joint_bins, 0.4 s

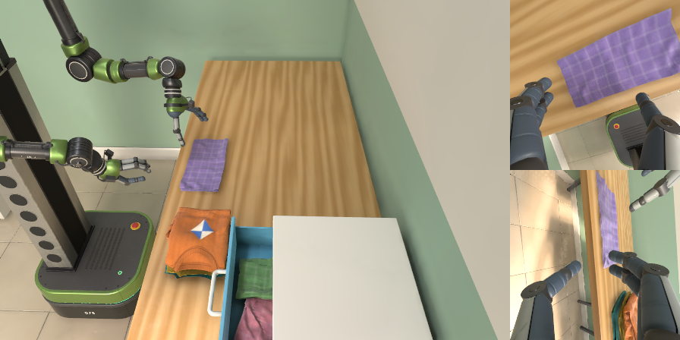R joints -16 -33 106 14 -52 -8, 368 -96 833, 81 37 -46, 49 0 87, 40, tips 0 -29 145, 12 28 146, -12 28 146. L joints -10 2 98 35 -91 66, 523 83 892, 40 -3 -92, -46 -87 -18, 123, tips 0 70 146, 12 -69 147, -12 -69 147. Torso joints 723. Base. Camera 804 -1090 1765, -3 74 -67, 100 3 -1

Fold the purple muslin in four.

124 121 122 140 153 110 81 128 128 128 128 128 128 128 128 128 114 147 93 132 164 180 248 128 128 128 128 128 128 128 128 128 128 128 128 128
